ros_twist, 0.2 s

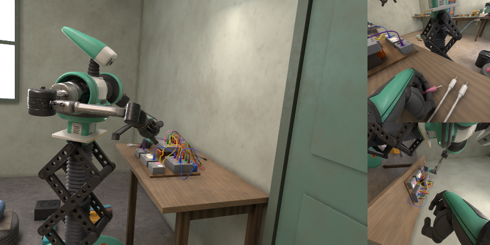R 437 -347 260, 61 40 -68, -46 88 11, 10, tips 17 30 106, 17 65 108, 6 43 74, -10 40 66, -21 39 60. L 193 502 -4, -49 -3 -87, -5 100 0, 0, tips 19 -36 105, 19 -56 107, 6 -44 66, -10 -40 59, -21 -40 53. Base. Camera 629 -1524 545, -7 98 -16, 99 9 9

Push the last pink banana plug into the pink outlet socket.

right_twist: {linear: {x: 0.000, y: 0.000, z: 0.000}, angular: {x: 0.00, y: 0.00, z: 0.00}}
right_gripper: {position: 0.010}
right_thumb: {thumb_x: 0.000, thumb_y: 0.000, thumb_z: 0.000}
right_index: {index_x: 0.000, index_y: 0.000, index_z: 0.000}
right_middle: {middle_x: 0.000, middle_y: 0.000, middle_z: 0.000}
right_ring: {ring_x: 0.000, ring_y: 0.000, ring_z: 0.000}
right_little: {little_x: 0.000, little_y: 0.000, little_z: 0.000}
left_twist: {linear: {x: 0.019, y: -0.021, z: 0.085}, angular: {x: 0.03, y: 0.10, z: 0.14}}
left_gripper: {position: 0.000}
left_thumb: {thumb_x: 0.000, thumb_y: 0.000, thumb_z: 0.000}
left_index: {index_x: 0.000, index_y: 0.006, index_z: -0.003}
left_middle: {middle_x: 0.000, middle_y: 0.000, middle_z: -0.007}
left_ring: {ring_x: 0.000, ring_y: 0.000, ring_z: 0.000}
left_little: {little_x: -0.001, little_y: 0.000, little_z: -0.005}
cmd_vel: {linear: {x: 0.000, y: 0.000}, angular: {z: 0.00}}
